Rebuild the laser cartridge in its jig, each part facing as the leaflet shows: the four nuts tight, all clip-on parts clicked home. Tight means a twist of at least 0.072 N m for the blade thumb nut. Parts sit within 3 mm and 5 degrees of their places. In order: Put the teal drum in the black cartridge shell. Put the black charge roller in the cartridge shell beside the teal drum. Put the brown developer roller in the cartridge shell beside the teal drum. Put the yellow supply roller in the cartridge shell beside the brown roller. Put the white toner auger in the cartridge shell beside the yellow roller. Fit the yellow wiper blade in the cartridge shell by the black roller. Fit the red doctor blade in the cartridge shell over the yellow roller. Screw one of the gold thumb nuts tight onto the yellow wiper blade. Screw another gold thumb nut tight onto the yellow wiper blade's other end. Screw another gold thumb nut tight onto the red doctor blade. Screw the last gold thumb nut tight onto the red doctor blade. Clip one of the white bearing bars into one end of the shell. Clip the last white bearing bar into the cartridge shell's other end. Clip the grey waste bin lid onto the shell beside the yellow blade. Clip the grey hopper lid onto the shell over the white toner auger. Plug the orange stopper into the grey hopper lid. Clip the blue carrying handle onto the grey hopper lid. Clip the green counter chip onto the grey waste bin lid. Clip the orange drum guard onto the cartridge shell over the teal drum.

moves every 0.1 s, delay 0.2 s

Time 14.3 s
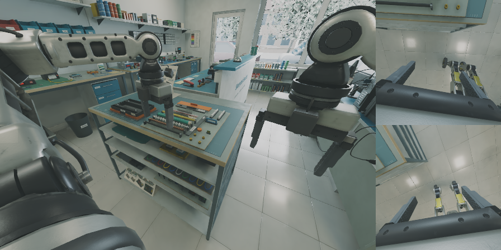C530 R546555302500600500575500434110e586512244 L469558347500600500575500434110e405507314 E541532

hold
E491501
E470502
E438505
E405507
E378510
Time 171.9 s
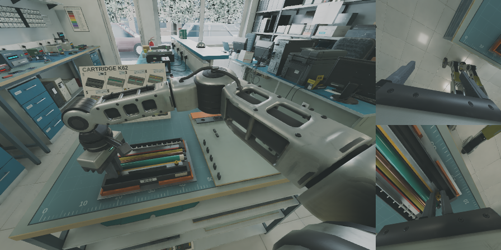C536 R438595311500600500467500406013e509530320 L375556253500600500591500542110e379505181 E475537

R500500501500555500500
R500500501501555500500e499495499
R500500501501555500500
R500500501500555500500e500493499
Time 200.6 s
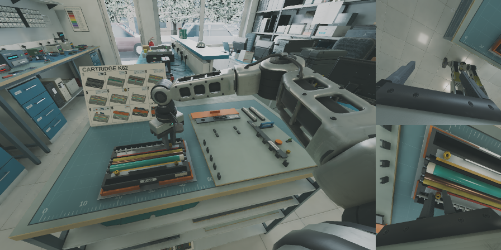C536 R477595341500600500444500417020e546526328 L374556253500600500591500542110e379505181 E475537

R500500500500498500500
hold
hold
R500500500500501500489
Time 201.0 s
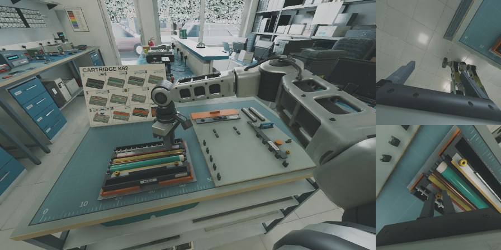C536 R477595340501600500461500408020e546527328 L375556253500600500591500542110e379506181 E475537

hold
hold
hold
R500500500500503500500
R500500500500522500500e501496499
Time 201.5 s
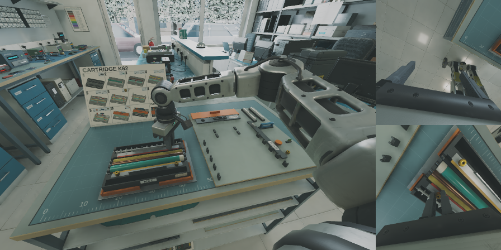C536 R477595340501600500460500408013e546527328 L375556253500600500591500542110e379506181 E475537

R500500500500543500500
R500500500500553500500
R500500500500555500500e499497500
R500500500500555500500
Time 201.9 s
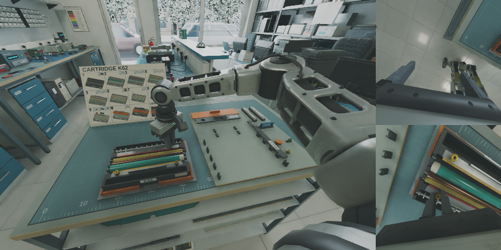C536 R477595341501600500425500434013e546525328 L375556253500600500591500542110e379505181 E475537

R500500500500555500500e499494499
R500500500500555500500
R500500500500555500500
R500500500500555500500e500494499
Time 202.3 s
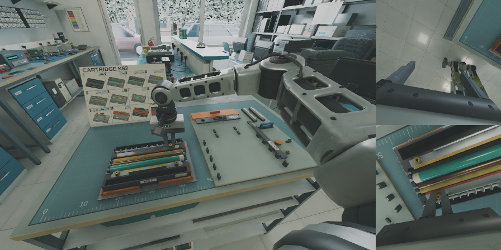C536 R477595341500600500401500510013e546523327 L375556253500600500591500542110e379505181 E475537

R500500500500555500500
R500500500500554499500
R500500500500554499500e498495499
R500500500500555500500
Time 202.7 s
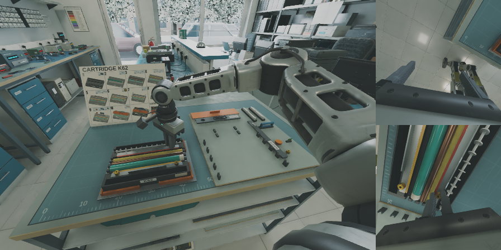C536 R477595341500600500440500580013e546522327 L374556253500600500591500542110e379505181 E475537

R500500500500555500500
R500500500500555500500e497494499
R500500500500555500500
R500500500500555500500
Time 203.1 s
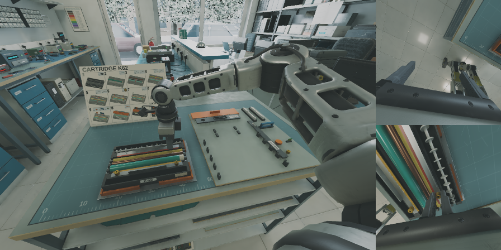C536 R477595340500600500518500598013e545519327 L375556253500600500591500542110e379505181 E475537

R500500501500555500500e496494499
R500500501500555499500
R500500501500555499500e496492498
R500500501500555500500
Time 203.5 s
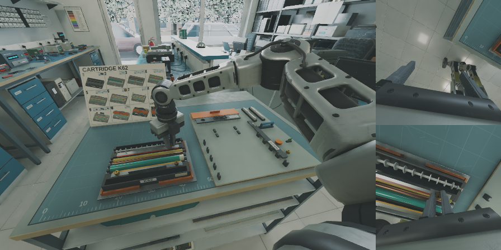C536 R477595340500600500585500553013e544517326 L374556253500600500591500542110e379505181 E475537

R500500501501555500500
R500500501501554500500e496492498
R500500501500554500500
R500500501500555500500e496491497
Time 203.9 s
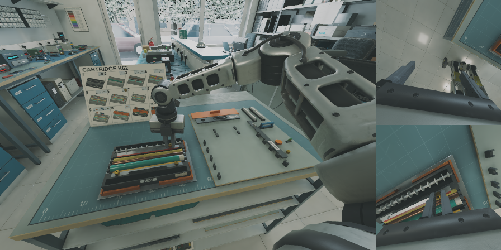C536 R477595340500600500597500474013e543514326 L375556253500600500591500542110e379505181 E475537

R500500501501555500500
R500500500501555499500
R500500500500551500500e495491497
R500500500500532500500
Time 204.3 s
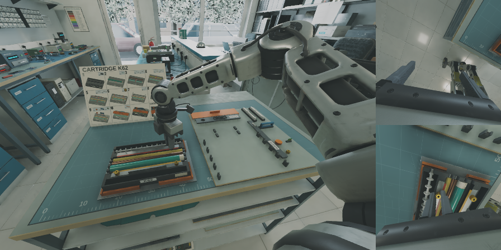C536 R477595341500600500547500412013e541511324 L375556253500600500591500542110e379505181 E475537

hold
R500500500500502500500
hold
hold
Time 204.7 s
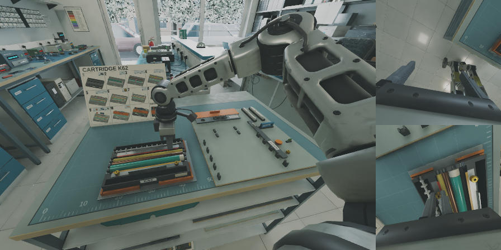C536 R477595340500600500510500400013e540509324 L375556253500600500591500542110e379505181 E475537

R500500500500499500510
R500500500500500500506
R500500500500500500500
hold
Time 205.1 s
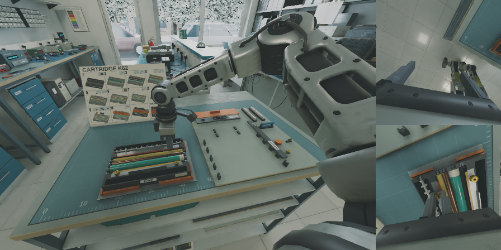C536 R477595340500600500510500400023e540509324 L375556253500600500591500542110e379505181 E475537

R500500500500496500500
R500500500500477500500
R500500500500457500500
R501500500500447500500e504508503
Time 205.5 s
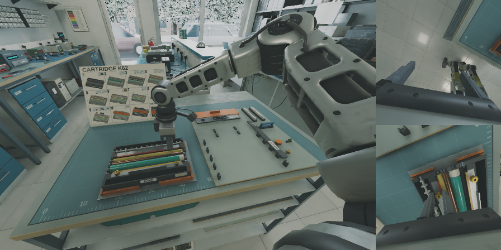C536 R477595341500600500516500401019e540510324 L375556253500600500591500542110e379505181 E475537

R500500500500445500500
R500500500500445500500e503507502
R500500500500445500500
R500500500500445500500
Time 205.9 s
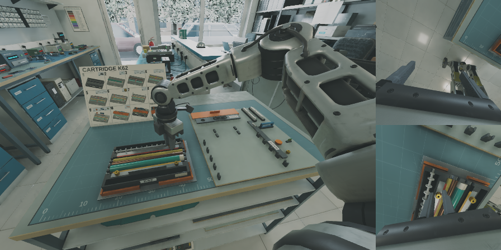C536 R477595340500600500581500442019e542513325 L375556253500600500591500542110e379506181 E475537

R500501500500445500500e502506502
R500500500500445500500
R500500500500445500500
R500500500500445500500e501505501
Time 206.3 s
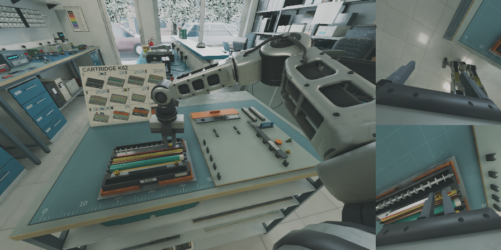C536 R477595341500600500598500521019e544517326 L374556253500600500591500542110e379505181 E475537

R500500500500446500500
R500500500500445500500
R500501500500445499500e501505501
R500500501500445500500
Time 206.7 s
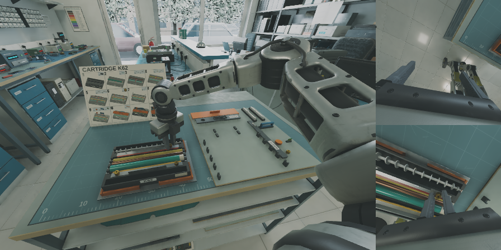C536 R477595340500600500552500586019e545519327 L375556253500600500591500542110e379505181 E475537

R500500500500445500500
R500500500500445500500e500505501
R500500500500445500500
R500500500500445500500e502501500
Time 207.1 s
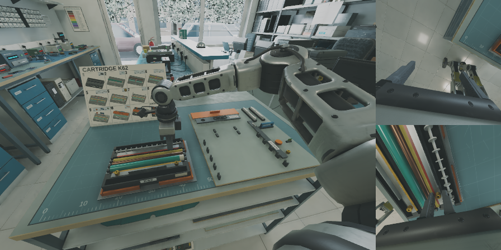C536 R477595341500600500471500596019e545522327 L374556253500600500591500542110e379505181 E475537

R500500500500446500500
R500499500500446500500
R500500500500445500500e500505501
R500501500500445500500
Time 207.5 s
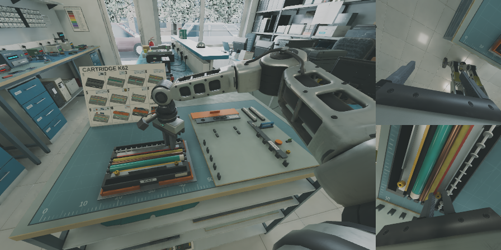C536 R477595341500600500410500544019e546523327 L374556253500600500591500542110e379505181 E475537

R500500500500445500500e501502500
R500500500500445500500
R500500500500445500500
R500500500500445500500e502501500
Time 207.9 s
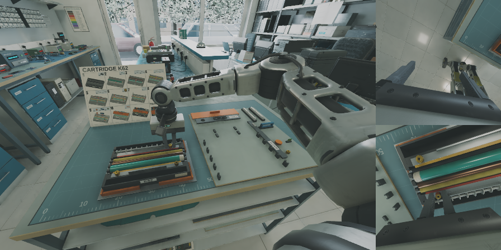C536 R477595341500600500407500464019e546525328 L375556253500600500591500542110e379505181 E475537

R500500500500449500500
R500500500500468500500
hold
R500500500499498500500
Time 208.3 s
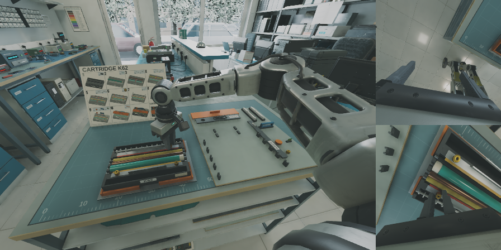C536 R477595341500600500457500409019e546526328 L374556253500600500591500542110e379505181 E475537

hold
hold
R500500500500501500490
hold
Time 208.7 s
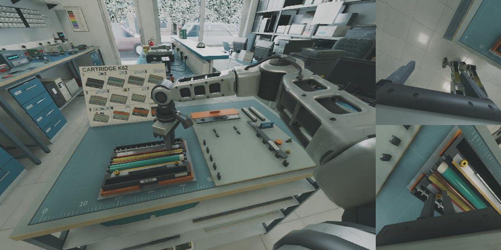C536 R477595341501600499462500408019e546526328 L375556253500600500591500542110e379505181 E475537

hold
hold
R500500500501504500500
R500500500501523500500
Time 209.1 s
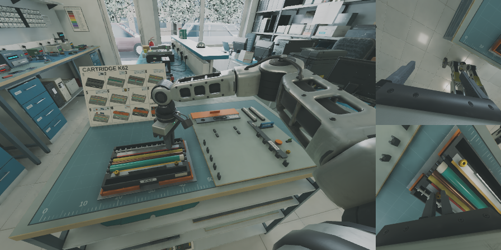C536 R477595340500600499461500408013e546526328 L375556253500600500591500542110e379505181 E475537

R500500500500543500500e499497500
R500500500500553500500
R500500500500555500500e500494499
R500500500500555500500
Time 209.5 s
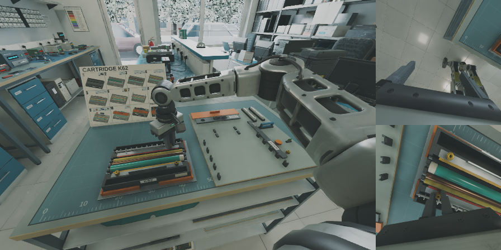C536 R477596340500600500419500441013e546526328 L374556253500600500591500542110e379506181 E475537

R500500500500555500500
R500500500500555500500e498497500
R500500500500555499500
R500500500500555499500e498494499
